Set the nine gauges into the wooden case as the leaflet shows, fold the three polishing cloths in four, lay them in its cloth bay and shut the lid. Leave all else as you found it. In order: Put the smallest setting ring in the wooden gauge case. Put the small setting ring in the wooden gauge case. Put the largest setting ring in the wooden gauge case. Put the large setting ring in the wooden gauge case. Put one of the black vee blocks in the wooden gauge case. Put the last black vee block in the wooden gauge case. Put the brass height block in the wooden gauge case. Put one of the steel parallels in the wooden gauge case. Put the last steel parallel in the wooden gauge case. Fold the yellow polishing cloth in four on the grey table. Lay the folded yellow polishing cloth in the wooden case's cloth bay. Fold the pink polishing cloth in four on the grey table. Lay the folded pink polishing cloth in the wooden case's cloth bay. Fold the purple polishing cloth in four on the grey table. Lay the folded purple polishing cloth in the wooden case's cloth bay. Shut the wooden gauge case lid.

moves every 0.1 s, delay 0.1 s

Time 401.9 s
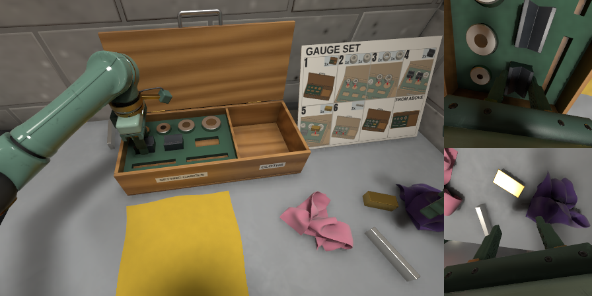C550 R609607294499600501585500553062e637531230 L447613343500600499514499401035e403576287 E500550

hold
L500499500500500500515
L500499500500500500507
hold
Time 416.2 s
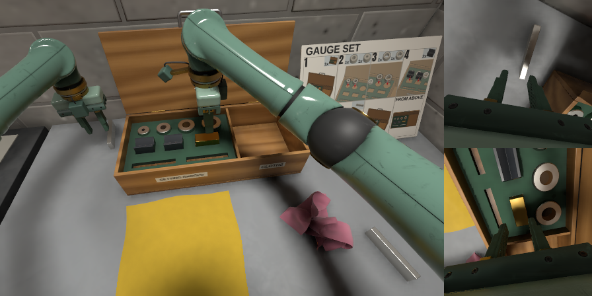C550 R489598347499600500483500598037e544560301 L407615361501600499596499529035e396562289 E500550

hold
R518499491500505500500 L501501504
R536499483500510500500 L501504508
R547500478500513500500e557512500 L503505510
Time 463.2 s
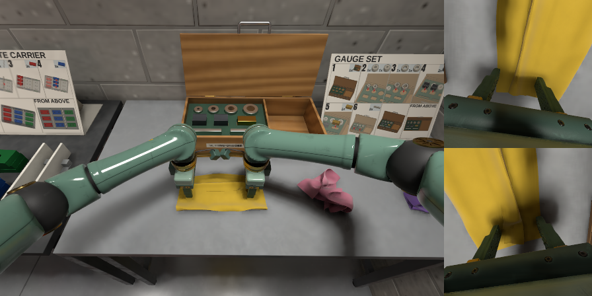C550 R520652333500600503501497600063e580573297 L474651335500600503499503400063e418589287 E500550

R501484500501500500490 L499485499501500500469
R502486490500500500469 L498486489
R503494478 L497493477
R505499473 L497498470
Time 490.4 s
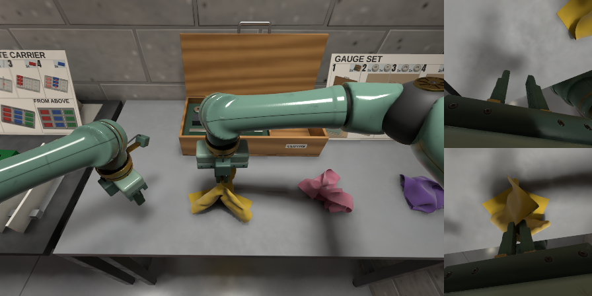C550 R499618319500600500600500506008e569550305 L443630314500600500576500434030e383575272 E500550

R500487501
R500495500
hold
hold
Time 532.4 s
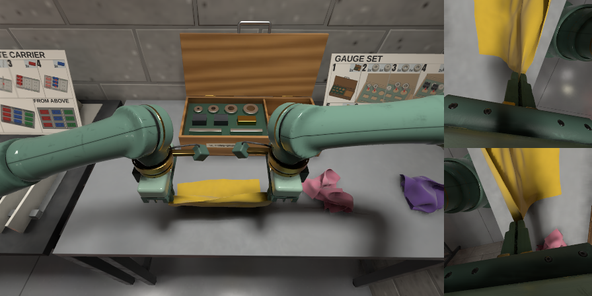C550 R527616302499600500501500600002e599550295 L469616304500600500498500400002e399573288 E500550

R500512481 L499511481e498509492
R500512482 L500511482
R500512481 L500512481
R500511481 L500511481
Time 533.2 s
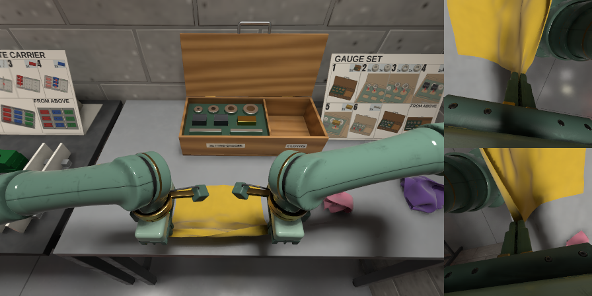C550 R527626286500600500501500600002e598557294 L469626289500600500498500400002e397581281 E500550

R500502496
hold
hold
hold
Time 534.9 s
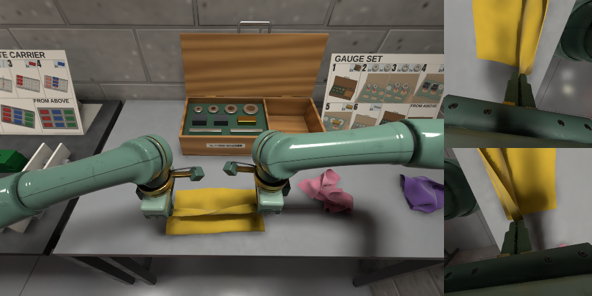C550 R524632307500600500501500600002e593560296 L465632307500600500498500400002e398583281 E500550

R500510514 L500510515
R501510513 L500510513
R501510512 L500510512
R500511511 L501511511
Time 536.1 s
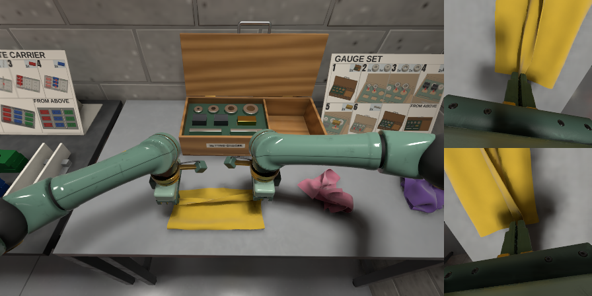C550 R524647320500600500501500600002e588568295 L466647320500600500498500400002e405590279 E500550

R500506503 L500506503
R500502501
hold
hold
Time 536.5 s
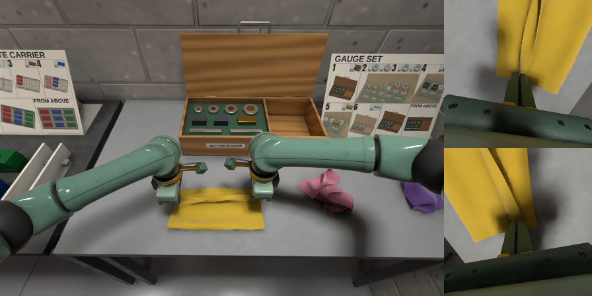C550 R524649321500600500501500600002e588569295 L466649321500600500498500400002e406591279 E500550

R500500502500500500524 L500501502500500500523
R500501505 L500502505
R500502507 L500502507
R500502508 L500502508
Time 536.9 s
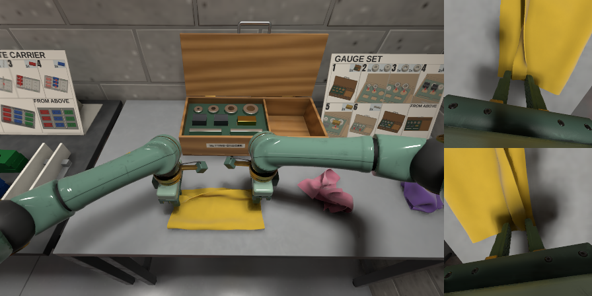C550 R524649323500600500501500600026e587570295 L466650323500600500498500400025e407591280 E500550

R500501511 L500501511
R500500515 L500500515
R500500517 L500500517
R500500517 L501500517
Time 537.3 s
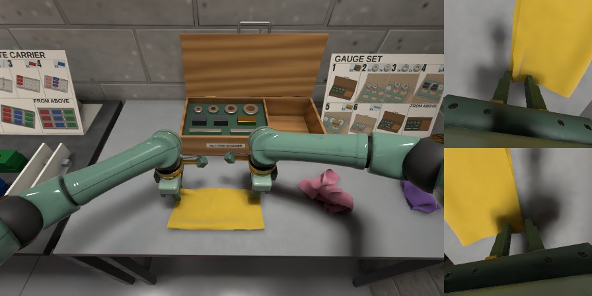C550 R524650328500600500501500600026e584570296 L466650328500600499498499400025e410590282 E500550

R501500516 L500500517
R501496515 L499496516
R505478512 L495478513
R510460507501501501500 L490460507
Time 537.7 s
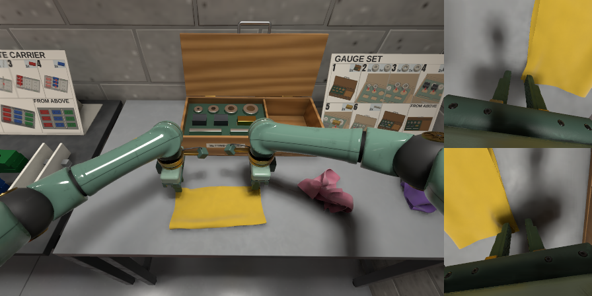C550 R525647334500600500501500600026e583568297 L465647335500600499498499400025e412588285 E500550

R517462498501505501500 L483464498501504500500
R522476490500510500500 L478479491500509500500
R525486487499512500500 L476488487499512500500
R526487487499512500500 L476489487499512500500
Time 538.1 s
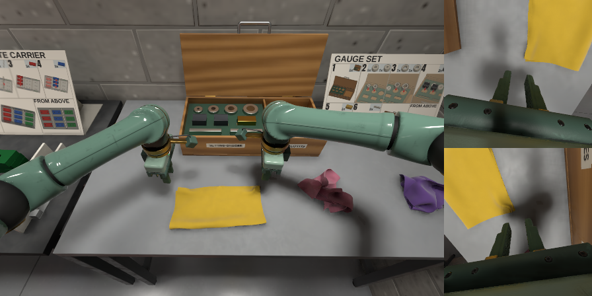C550 R533635333499600501512499599026e594561296 L457636333500600500488500401025e403583284 E500550

R527487486499512500500 L476490487500512500500
R527486486500512500500 L475490488500512500500
R526486486500512499500 L475489488499512501500
R523488487499511499500 L477490489499511501500
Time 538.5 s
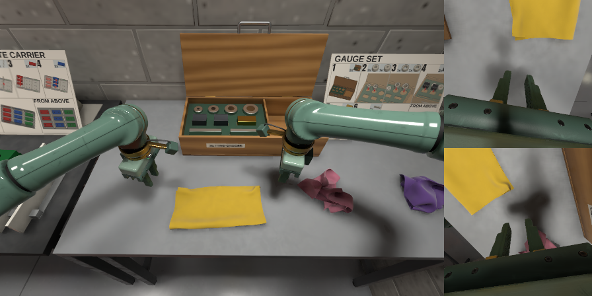C550 R544629327500600501529499596026e605556290 L447632328500600500471500404025e393579279 E500550

R515492492499507500500 L486494493500507500500
R506497497499503500500 L495498497
hold
hold
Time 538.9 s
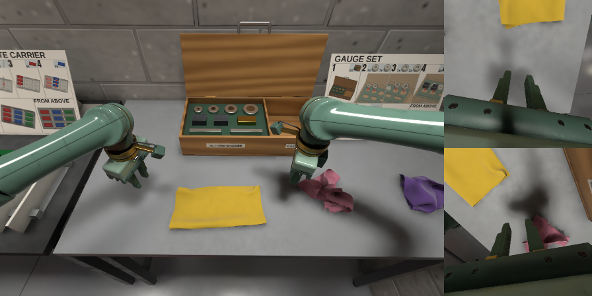C550 R548627325500600500535500593026e608555288 L443630326500600500465500406025e389578277 E500550

R491502493501504501518 L510501502499504499518
R482503486502508502500 L520502505498509498500
R477504482502510503500 L525503507497511497500
R477505483502511503500 L524502508498511497500e521508511
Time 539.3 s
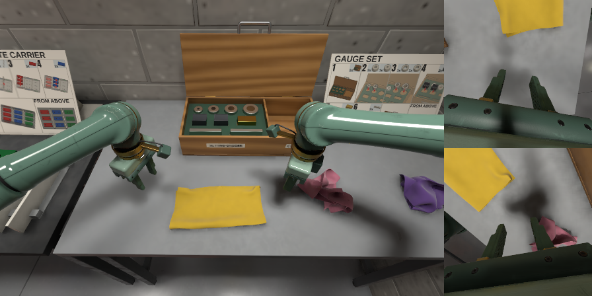C550 R541629320497600502546499589044e607556288 L451631329503600497454498411043e394580280 E500550

R477505482502511503500 L524502508498510497500
R478504482502510503500 L524503507498510497500
R478504482502510503500 L524502507498510497500
R478504483502510503500 L523502507498510497500
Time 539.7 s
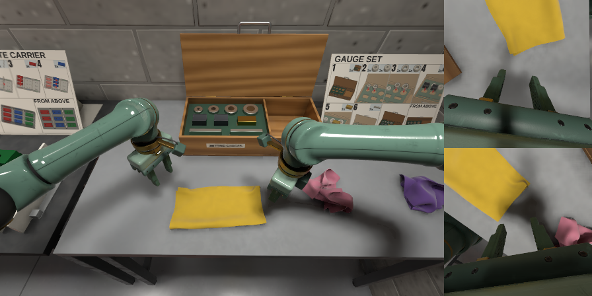C550 R533631313494600506557499582044e604558290 L459632331506600493443498418043e403582285 E500550

R477504483503510503500 L523502507499511497500
R477504483503510503500 L524503507499511497500
R478504483502510503500 L524502507498510497500
R478505483502511503500 L524502507498510497500
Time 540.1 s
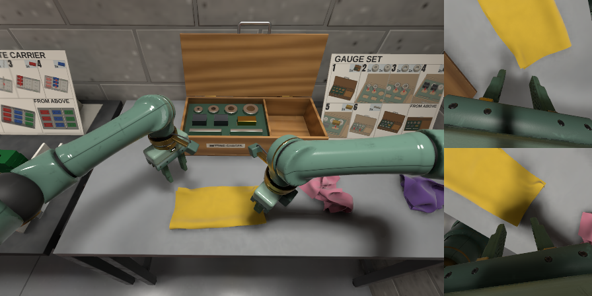C550 R523632307491599511569498572044e599562292 L470634334509599489431498428043e413583289 E500550

R478505483502510503500 L523503507498510497500
R478504483502510503500 L523503506498510497500
R480504485502510503500 L522502505499510497500
R481505488502511503500 L521503504499511497500
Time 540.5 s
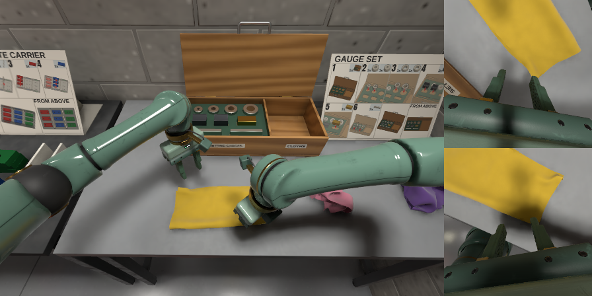C550 R514634300489598515579499561044e592566294 L479635337511598484420499439043e423583293 E500550

R482505493502511502500 L518504501499511498500
R484506497501512501500 L515505498500512499500
R486506501500513500500 L512505495501513500500
R488506504500513500500 L511506494500513500500
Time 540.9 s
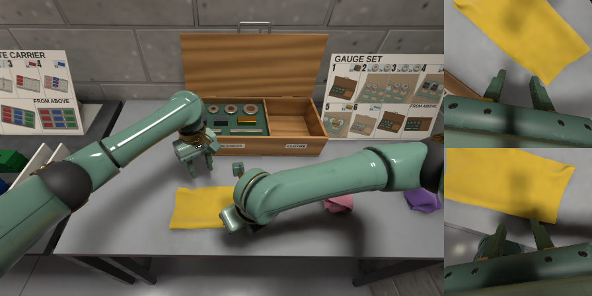C550 R508637298490598518589500546044e584570296 L486637336509598481411500454043e430583294 E500550

R488506505500513500500 L511507493500513500500
R489507505500513500500 L511507493500513500500
R488506505500513500500 L511507493500513500500
R488506505500513500500 L510506493500513500500
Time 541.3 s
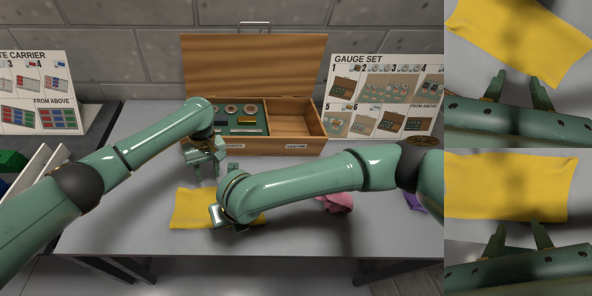C550 R503640301494598520596500528044e577572297 L490640334506598479404500472043e436584294 E500550

R488506505500513500500 L510506493501513500500
R489506505501513500500 L511506493501513500500
R488506504501513501500 L512506493500513500500
R489506504500512501500 L510506494500512500500
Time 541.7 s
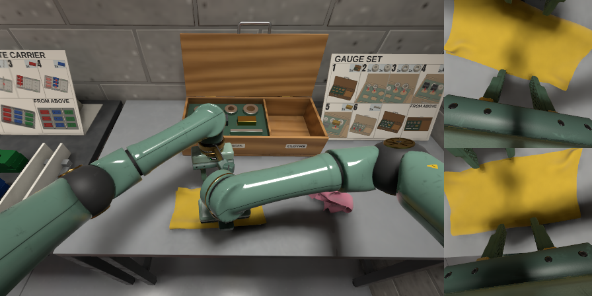C550 R498643303498598521600500509044e570575298 L495643331501598479400500491043e441585293 E500550

R493504503500508500500 L506504496500508500500
L502501498
hold
hold
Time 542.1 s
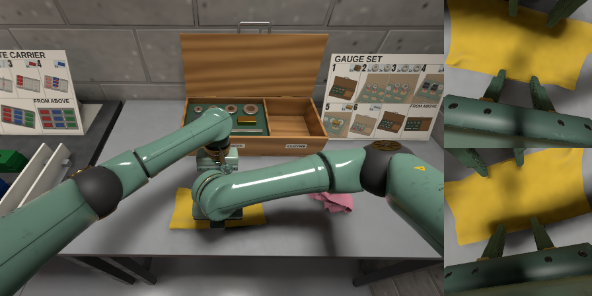C550 R496644304500598521600500502044e567575298 L496644330500598479400500498043e443585293 E500550

R500506499 L500506498
R500513500 L500512496
R500516500 L501515494
R500514500 L501514495
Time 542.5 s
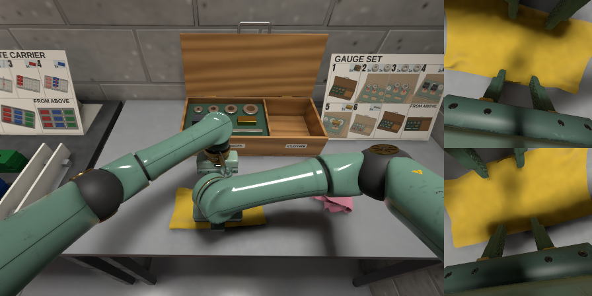C550 R496648304500598521600500502044e567578296 L497648329500598479400500498043e443587291 E500550

R500511499 L500510497
R500507500 L500507498
R500505500 L500505499
R500504500 L500504499
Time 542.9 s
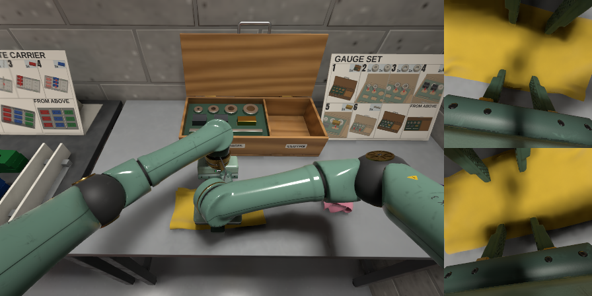C550 R496651304499598521600500502044e567580296 L497651328500598479400500498043e444588291 E500550

L500504499
hold
hold
R500504499500500500495 L500504499500500500495
hold
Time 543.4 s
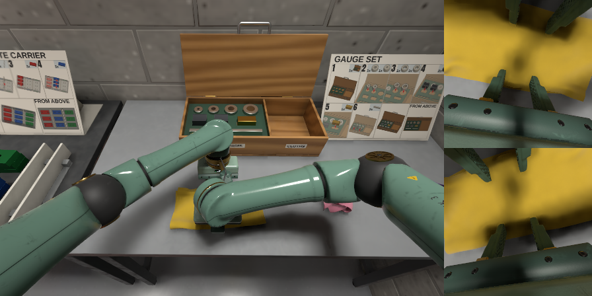C550 R495651304499598521600500502039e567580296 L497651328500598480400500498041e444588291 E500550

R501504500
hold
R501504500499500500495 L499504499499500500495
hold
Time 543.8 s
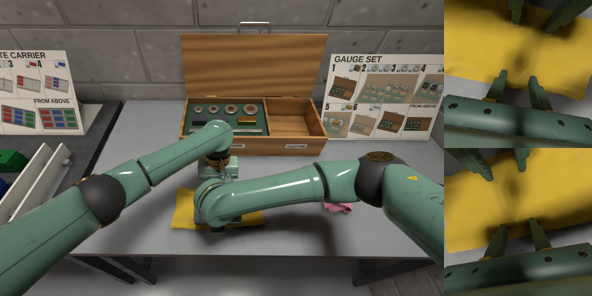C550 R495651304499598521600500502034e567580296 L497651328500598480400500498034e444588291 E500550

hold
hold
R501504500500500500494 L499504499500499500495
hold
hold
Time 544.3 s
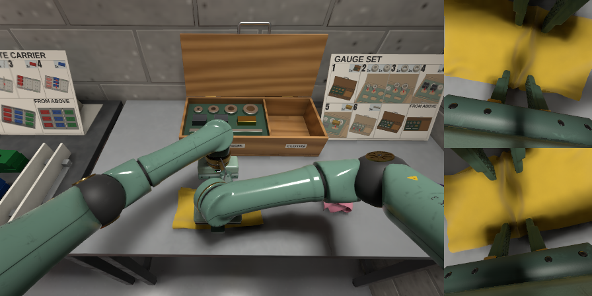C550 R495651304499598521600501503029e567580296 L497651328501598480400500498029e443589291 E500550

hold
R501504500500500500495 L499504500499500500495
hold
hold
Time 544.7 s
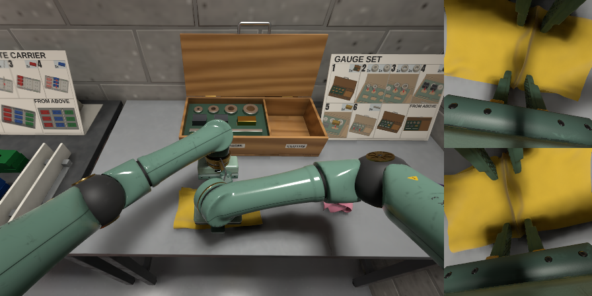C550 R496651305499598521600501503025e567580296 L497651328501598479400500498024e444588291 E500550

hold
R501504499500501499494 L499504499500500500495
hold
R501504500499500500500
hold
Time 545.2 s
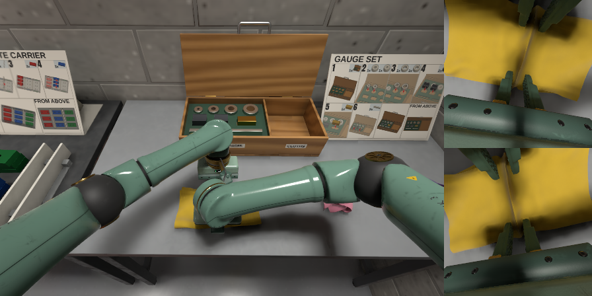C550 R496651304499598522600500502019e567580296 L497651328501598480400500498020e443588291 E500550

R501504500499500500495 L499504500499500501494
hold
L499504500500500500500
hold
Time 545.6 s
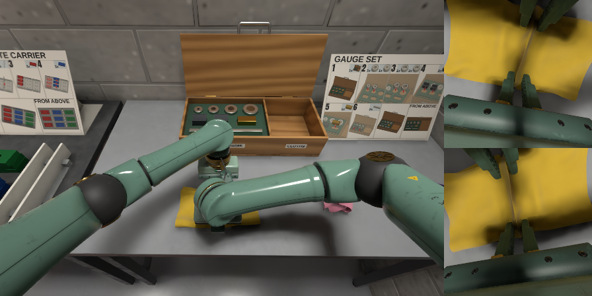C550 R496651304499598521600501502015e567580296 L497651328500598479400500498014e444588291 E500550

R501504499500500500495 L499504499500500500496
hold
hold
hold
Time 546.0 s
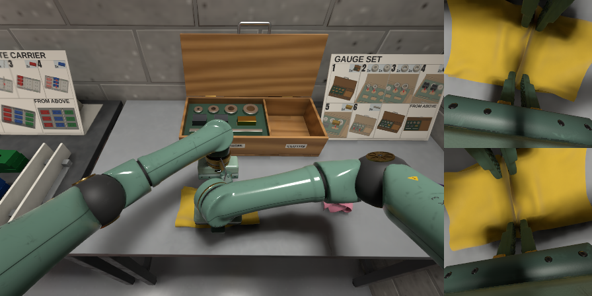C550 R496651304499598521600501502010e567580296 L497651328500598480400500498011e444588291 E500550

R501504500500500499495 L499504500499500500494
R501504500500500499495 L499504500499500500494
hold
hold
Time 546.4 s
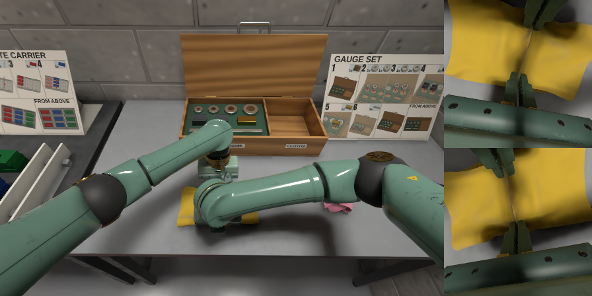C550 R496651304499598522600500503003e567580296 L497651328500598479400500498005e444588291 E500550

R501504499499500500500
L499505499500499500490
hold
hold
hold
hold
hold
L499505500500500500500
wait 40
R501494499 L499495499
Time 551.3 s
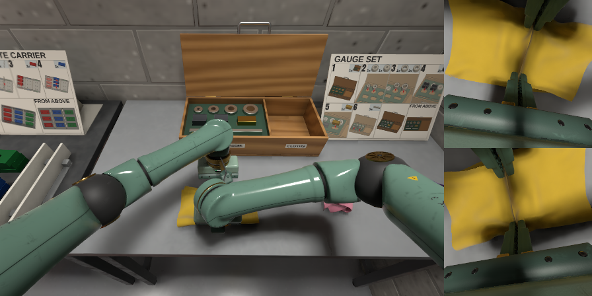C550 R496651304499598521600500503003e567580296 L497651328501598479400500498003e444588291 E500550

R501484499 L499485499
R499477500 L499478500
R499476500 L500476500
R500477500 L500477501
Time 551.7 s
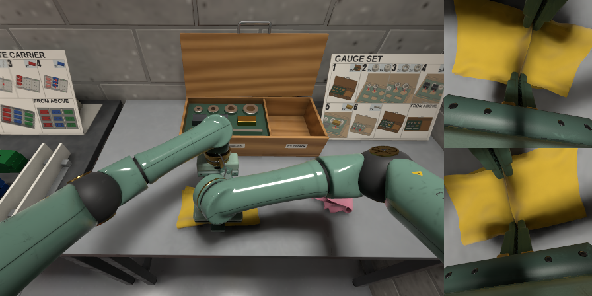C550 R496645304499598521600500503003e568576297 L497645328501598479400500498002e441586292 E500550

R500478501 L500478502
R500479501 L500478502
R500479501 L499478501
R500479501 L499479501
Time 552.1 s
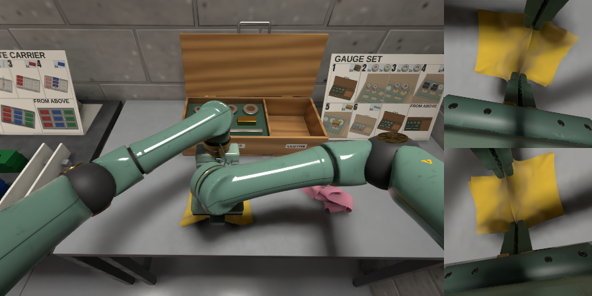C550 R496636305499598521600500503003e568570300 L497636328501598479400500498002e439583295 E500550

R499479502 L500479502
R499479502 L500479502
R500479501 L500479502e500491506
R500478501 L500478502
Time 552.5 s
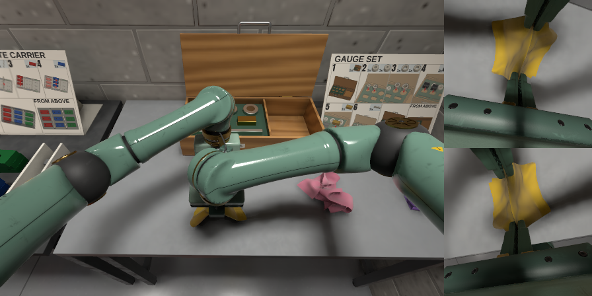C550 R496627305499598521600500503003e568564302 L497627329501598479400500498002e438578297 E500550

R500479501 L500479501
R500479501 L500479502
R500480501 L500480502
R500487501 L500487501
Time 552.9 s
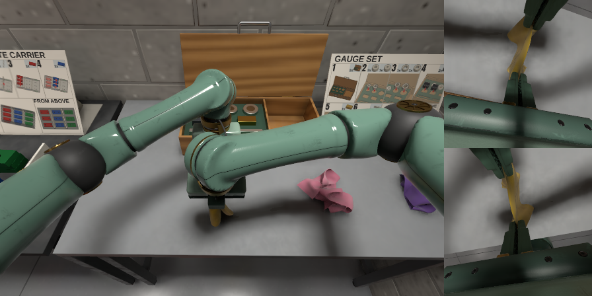C550 R496618306500598521600500503003e568557304 L497618330501598479400500498002e437573300 E500550

hold
hold
hold
hold
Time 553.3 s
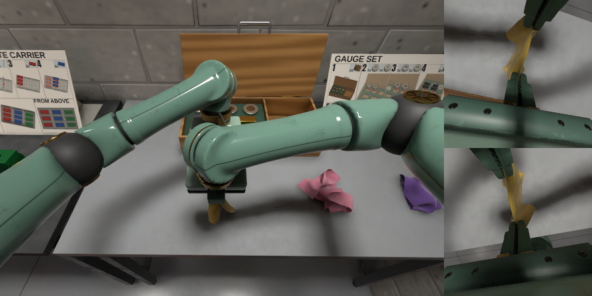C550 R496616307500598521600500503003e568556304 L497616330501598479400500498002e437572300 E500550

hold
hold
hold
hold
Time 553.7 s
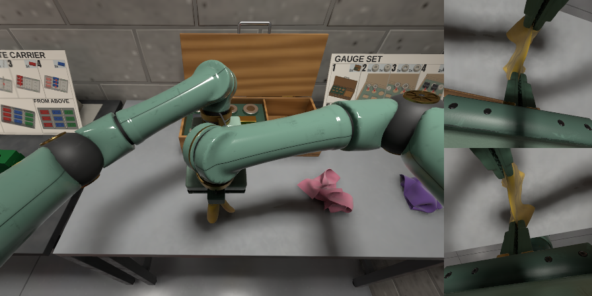C550 R496616307500598521600500503003e568556304 L497616330501598479400500498002e437572300 E500550

hold
hold
hold
hold
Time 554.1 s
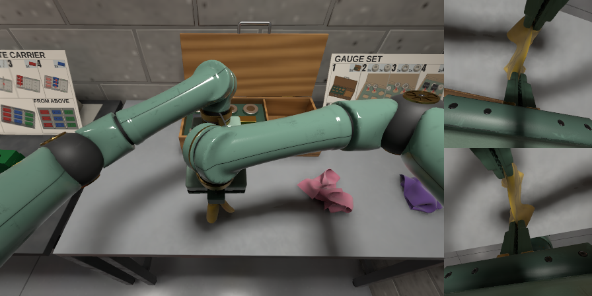C550 R496616306500598521600500503003e568556304 L497616330501598479400500498002e437572300 E500550

hold
hold
hold
hold
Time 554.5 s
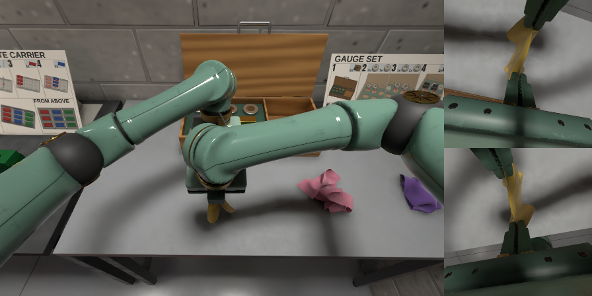C550 R496616306500598521600500503003e568556304 L497616330501598479400500498002e437572300 E500550

hold
hold
hold
hold
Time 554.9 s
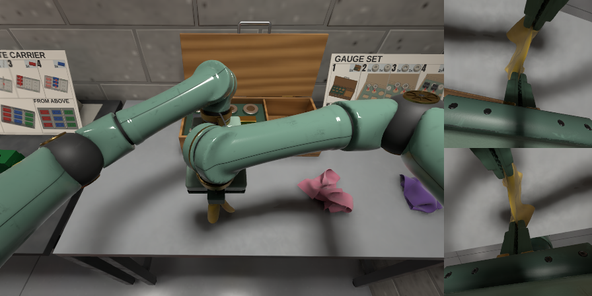C550 R496616307500598521600500503003e568556304 L497616330501598479400500498002e437572300 E500550

hold
R504497499500493501500 L498498498500493500500
R508495499500486501500 L497496496500486500500
R510495499500483500500 L496495496500482501500
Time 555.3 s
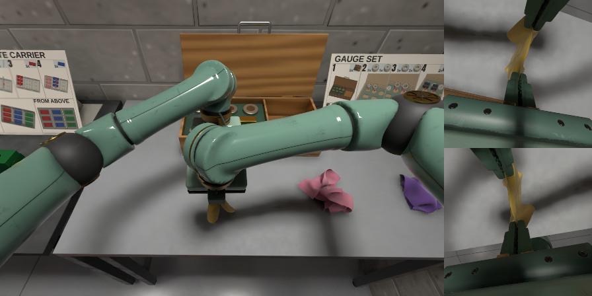C550 R497615306498598521600500509003e571557304 L496616330502598479400500491002e435572300 E500550

R509495500500482499500 L496495495500482500500
R509495500500482500500 L496495495500483500500
R509495500500482500500 L497496495499483500500
R510495500500483500500e517506494 L498495495499482500500
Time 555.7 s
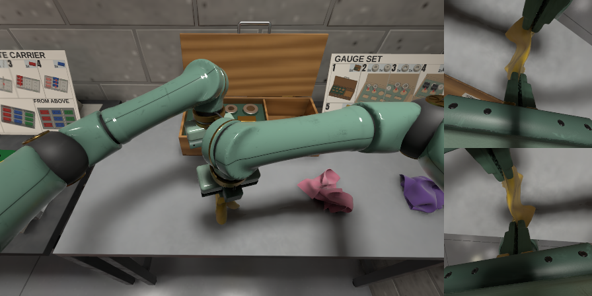C550 R501613306493598519594500534003e579558302 L495614328507598481406500466002e429571300 E500550

R509495500500483500500 L497495494500482500500
R508496501500483500500 L497495494500483500500
R508496501500483500500 L497495494500483500500e489501498
R509495502500483500500 L498495494500483500500
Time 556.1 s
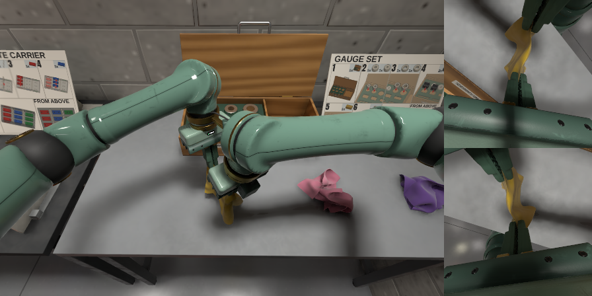C550 R505611307487598517581500559003e585559300 L493612326512598484419500441003e424570300 E500550

R509495502500482500500 L498496493500482500500
R507495502500482500500 L498495492499482500500
R507496502500483500500 L498495492499482500500
R507495503500483500500 L499495492500483500500
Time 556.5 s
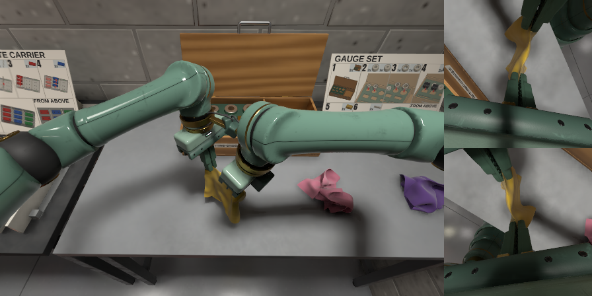C550 R508609308483598513563500578003e590560298 L493610323516598487437500422003e419569299 E500550

R507495503500483500500 L499495493500483500500
R506495503500483500500 L500495492500483500500
R506495503500482500500 L500495491499482500500
R505495503500482500500 L500496491499483500500
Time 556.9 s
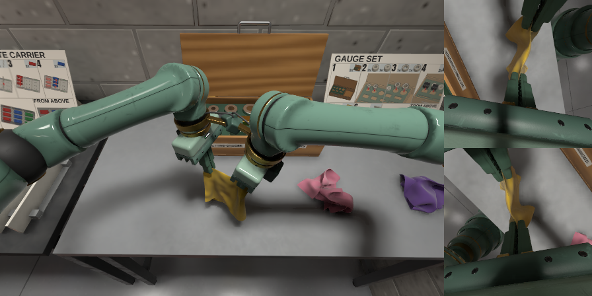C550 R511608309481598509544501590003e594560296 L492608320519598491456500410002e415568299 E500550

R505495504501483500500 L500495492500483500500
R505496504501483500500 L501495492500483500500e496498499
R504495504500483500500 L502495491500483500500
R504495504500482500500e500502499 L502496490499482500500
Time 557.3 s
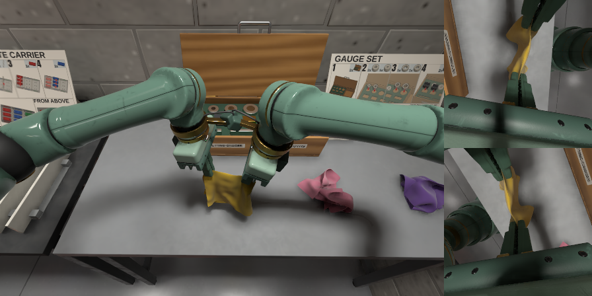C550 R513606311479598503517500599003e595560295 L493606316521598497483500401002e413566298 E500550

R504495504500484500500e500503499 L502495492500483500500
R502497502500490500500 L501497495500490500500
hold
hold
